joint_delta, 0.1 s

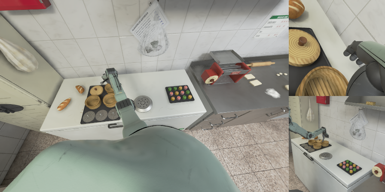R joints -51 45 50 11 -61 -19, 519 634 100, 0 0 -100, 38 93 -1, 115, tips 20 -41 128, 27 151 130, 5 152 130, -16 151 128. Torso joints 729. Base. Head 26 56. Camera 94 31 847, 50 25 -83, 44 -90 0

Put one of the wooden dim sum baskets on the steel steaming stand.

R501504448506547487500t500510509i500495505m500493507r500495504 B500500500
